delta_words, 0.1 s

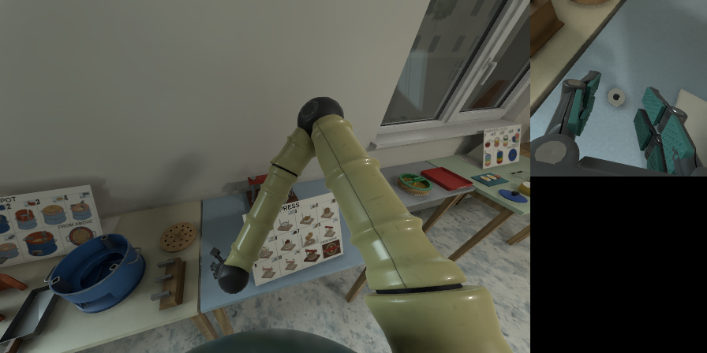R -164 697 352, -33 78 53, 85 1 52, 54. Base. Camera 778, 0 60 80, 100 0 0

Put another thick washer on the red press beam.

R left 3 down 11 away 6 B500500500
